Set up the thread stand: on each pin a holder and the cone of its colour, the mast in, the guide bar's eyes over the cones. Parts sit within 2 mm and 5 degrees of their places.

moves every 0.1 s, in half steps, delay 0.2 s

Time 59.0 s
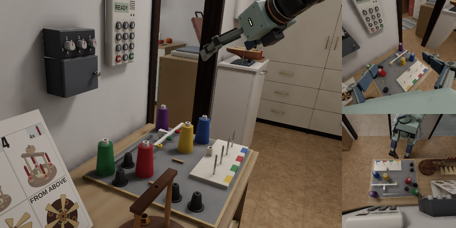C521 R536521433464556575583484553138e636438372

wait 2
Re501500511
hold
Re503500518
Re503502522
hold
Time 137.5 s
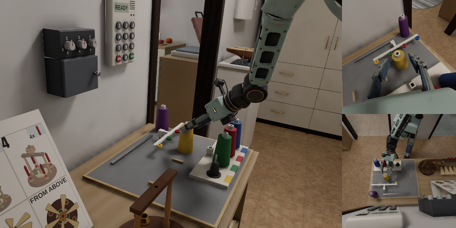C521 R524595476448569551570500572066e561474392

R496506505
hold
hold
R500500500500500500469
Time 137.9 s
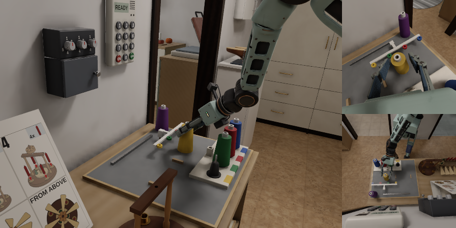C521 R521599479448569551570499572066e558479394

hold
hold
hold
hold
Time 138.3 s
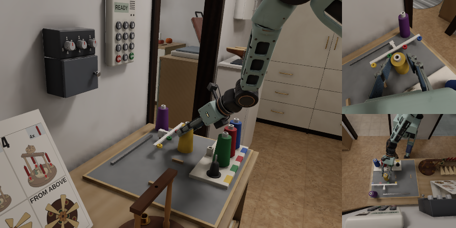C521 R521599479448569551570499572047e558479394

hold
hold
hold
R498482499
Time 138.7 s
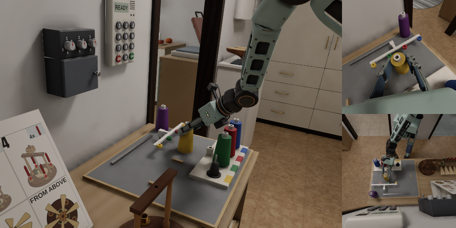C521 R521599479448569551570499572045e558479394

R501462496
R507438485500504500500
R515424471500508500500
R522420453500516500500
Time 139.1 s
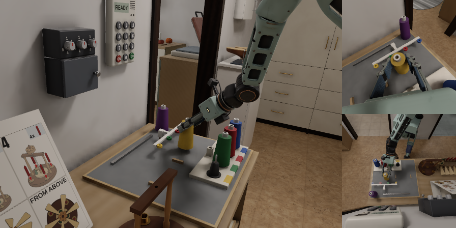C521 R521594478449569551570499572045e561475393

R529426438500524500500
R533436427500528500500
R537448419500528500500
R539458419502528501500e537482376
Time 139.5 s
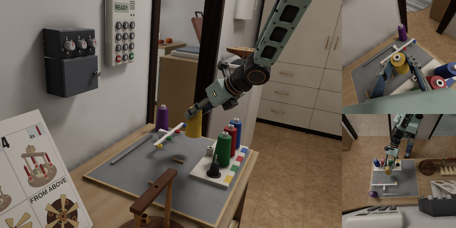C521 R526577467456569557579499562045e571461378

R537464419502526501500e536498372
R538476418500526500500e530516363
R539488416501526498500e527534360
R531508430503520500500e516542387
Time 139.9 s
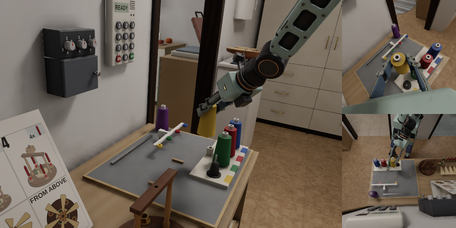C521 R536568447469570565590500543045e581457345

R521528448502512501500e499544425
R512536476500506500500e485534465
R505532491e479520494
R501520498e485510506
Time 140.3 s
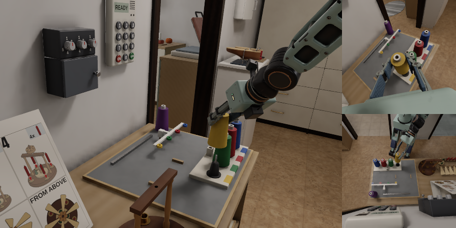C521 R541573436476569569594499534045e582465328

R500508500e493502505
Re500500503
hold
hold
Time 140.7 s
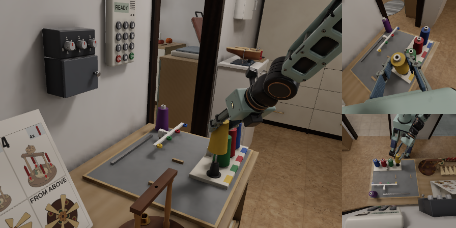C521 R541576435476569568594499533045e580466329

hold
R500504500
R500512500
R500522500
R498530499
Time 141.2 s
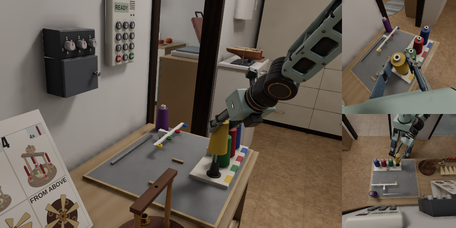C521 R541576435476569568594499533045e580466329

R498538499498500499500e471520510
R500546500e466524514
R500548500e464528512
R501546498500500500500e466530511
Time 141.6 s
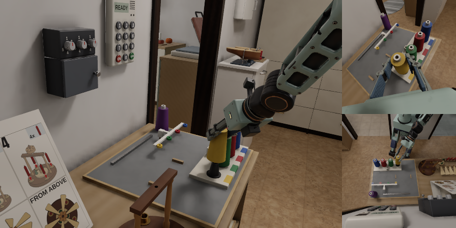C521 R541585435477569568594499533045e573472330

R501538498
R500530500
R500520500
R500510500
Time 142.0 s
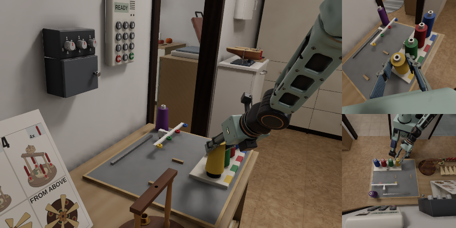C521 R541593435477569568594499533045e567477331

R500504500
hold
hold
R500500500500500500515
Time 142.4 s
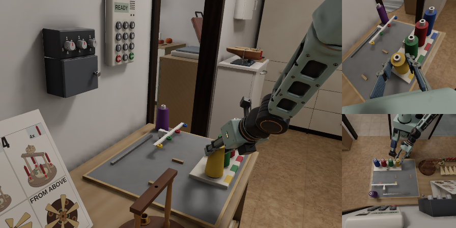C521 R541595435477569568594499533045e565480332

hold
hold
hold
hold
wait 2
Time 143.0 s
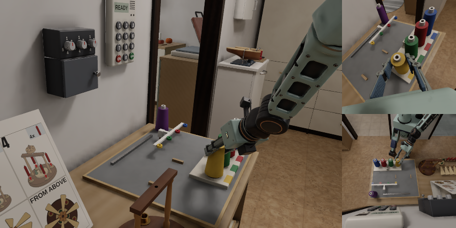C521 R541595435477569568594499533047e565480332

hold
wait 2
R498480499
R494460501500498500500
R488448503498490499500
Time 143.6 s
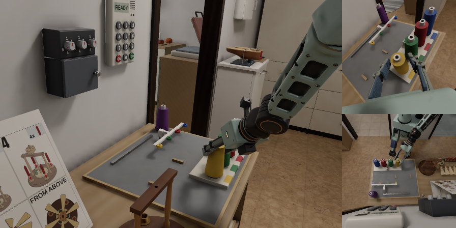C521 R541595435477569568594499533060e566479331

R478448505498480499500
R472460506498472499500
R471476505498464499500
R468488505497462500500e517450585
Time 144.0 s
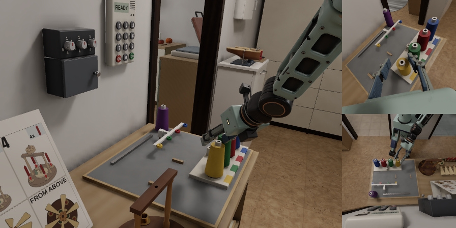C521 R538585436472570566591499540060e572469335

R469494503496462499500e514458588
R471498505497462498500e511470586
R472502503497462498500e506480579
R469504503497462498500e506486576
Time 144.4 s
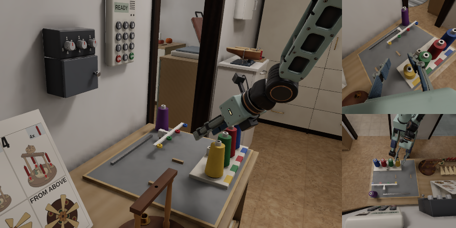C521 R531581437454572553575499566060e576457356

R469506503497462498500e504492572
R472508503497462498500e502496568
R473508504497462498500e500502564
R475508503497462498500e497506559
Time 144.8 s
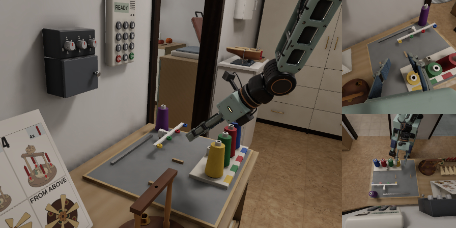C521 R525582438444573539556498583060e577456367

R472508503498462499500e493510553
R472510503500462497500
R473512502500462497500
R475512503498462496500
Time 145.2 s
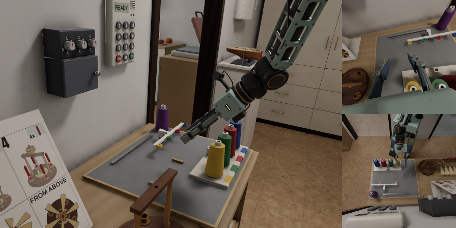C521 R519583439437574522531499595060e576457380

R475512503498462496500
R475512503500462497500
R476514501500462497500
R478514503500462497500
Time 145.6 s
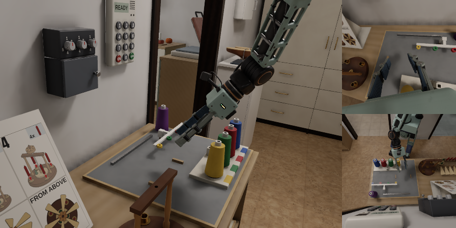C521 R513586440435576503502498600060e572461389

R476516504500462497500
R476516504502464497500
R478516503502464497500
R479514504501464498500e473544524
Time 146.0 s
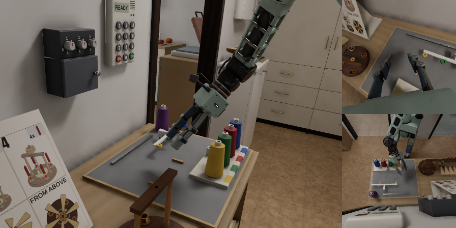C521 R508589440439578484473499596060e567469397

R478514505501464498500
R475514506501462498500
R475514506501462498500
R477512507502464497500
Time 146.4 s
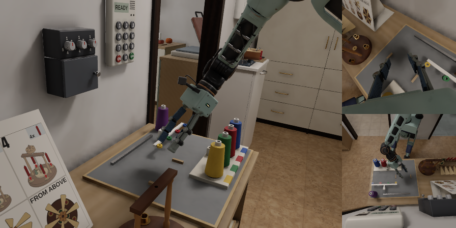C521 R502593441448579468445498583060e561481404

R477510507504464498500
R475510506503464500500
R473512509503464500500
R463510514503464500500
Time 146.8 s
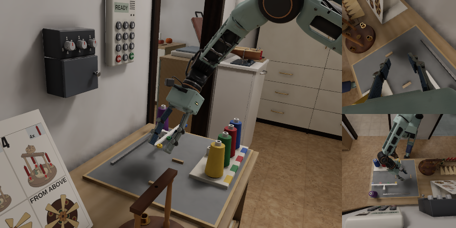C521 R497595443460581458426498567060e558489408

R455510518503468500500
R458508517503482500500
R466504514502494501500
R481498508
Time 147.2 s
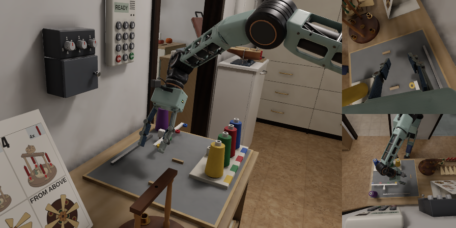C521 R489597445473582450411498545060e556504415

R493498505
hold
hold
hold
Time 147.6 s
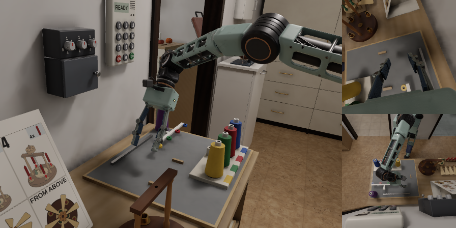C521 R485597447474583450410498543060e556511419

B508497500
B522491500
B537486500
R499504504 B546482499
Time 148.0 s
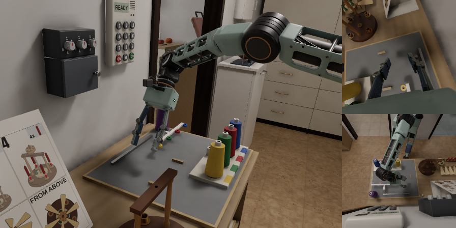C521 R485597448474583450410497543060e555511419

B549481499
B546482500
B537486500
B523491500
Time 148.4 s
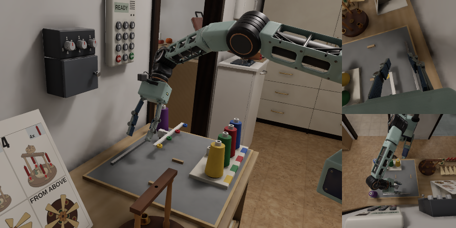C521 R478597467474583450410497543060e549511438

hold
hold
hold
hold
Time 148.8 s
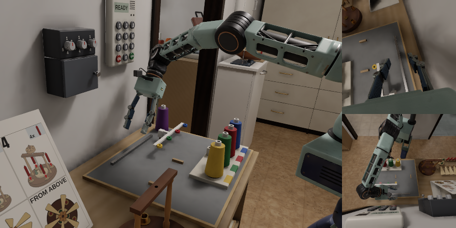C521 R474598479474582450410498543060e545511450

hold
hold
R500512497500500500469
R498526496
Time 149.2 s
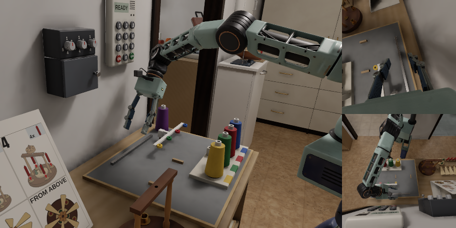C521 R474597478474583450410497543060e545511449

R500532497498500499500
R500526500
R500516500
R498508499
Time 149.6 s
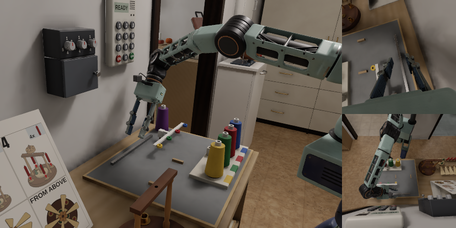C521 R474602477474582450410498543035e545514449

hold
hold
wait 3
R498520493501500498500
R494540485
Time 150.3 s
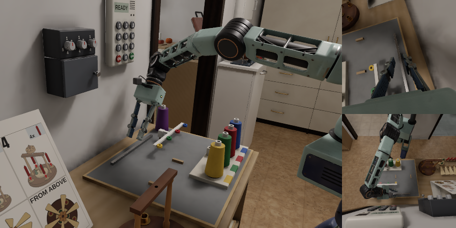C521 R474604477474582450410498543029e545516450

R491546483
R493534487
R496520492
R498508496
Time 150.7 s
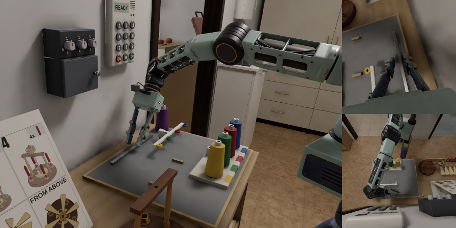C521 R473611475475583450410499543029e544519449

hold
R500500500
hold
hold
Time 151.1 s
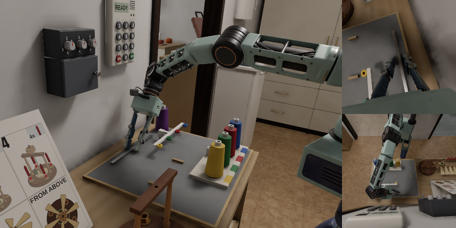C521 R472613474475583450410498543029e543521448

R500500500500500500471
hold
hold
hold
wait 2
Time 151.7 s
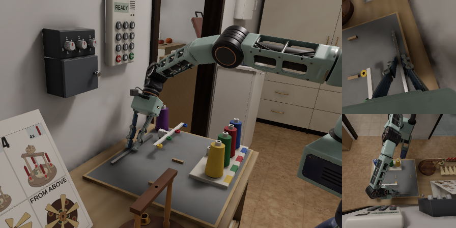C521 R472613474475583450410498543012e543521448

hold
hold
hold
hold
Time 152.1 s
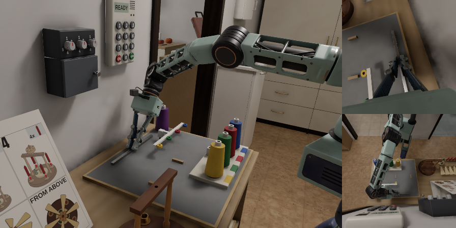C521 R472613474475583450410498543009e543521448

R504480501
R511460499503500500500
R528442494508500496500
R544434489515498491500
R547438489523498488500
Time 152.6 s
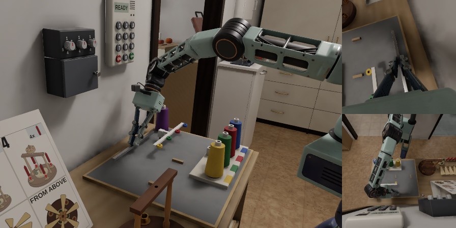C521 R475606473475584452410498543009e543511444

R545448492531500484500
R542458493533500481500
R541458494535500482500
R539460496535500482500
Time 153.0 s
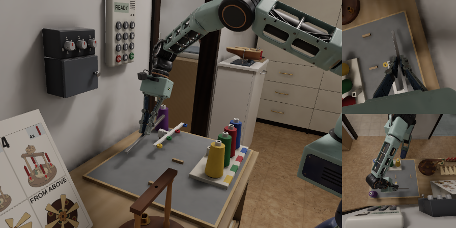C521 R484596471482593468410497543009e542495432

R541462494533500481500
R541464494535500479500
R542464493536500480500
R543464494535500482500
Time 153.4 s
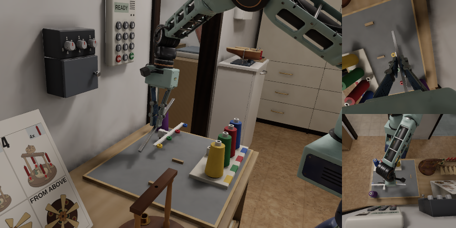C521 R493587470494600492410498543009e543482413

R546466493535500482500
R546468493535500482500
R547470492536500480500e507518401
R547474492536500480500e501542393
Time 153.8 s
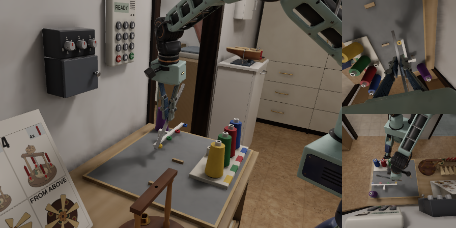C521 R503580468507598518409498542009e545478393

R547474492535500482500e502554392
R550476492535500482500e505568394
R553480491535500482500e508580397
R552484490535500482500e512594402
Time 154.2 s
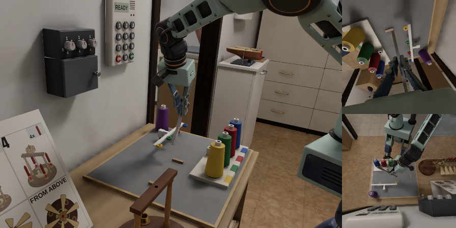C521 R515574466520587545409499542009e548487365

R553486491535502482500e517598411
R557490489535502482500e524592422
R560492489532500482500e532600425
R561498488527500486500e533596439
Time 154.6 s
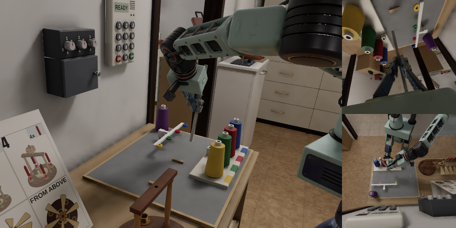C521 R527571464530569566409499542009e552506346

R557506489519500489500e534576451
R536518493509500495500e520544475
R514526498e504520495
R503522500
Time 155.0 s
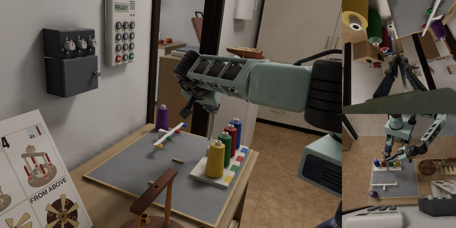C521 R538572462534557575409500541009e558521336

R498510499
hold
hold
hold
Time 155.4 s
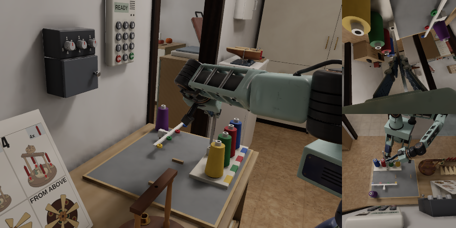C521 R538575462534556575409500542009e559524335

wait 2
R500506503
R501514506
R499514504
R500510500499500502500
hold
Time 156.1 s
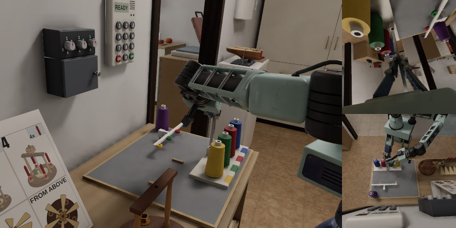C521 R538577463535557575409501542009e558524336

hold
hold
hold
hold
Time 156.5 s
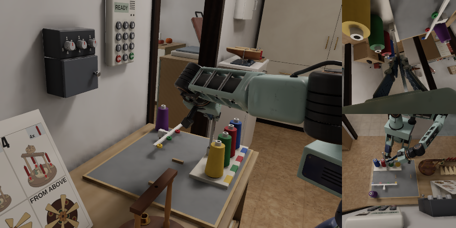C521 R539578463534557575409500542009e558524336

R499500502
hold
R502504501
R502508501
R500510500
R500510500
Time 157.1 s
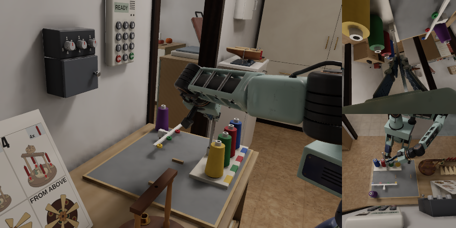C521 R539579463534557575409500542009e558524336

R500512500
R500514500
R500514500
R500516500
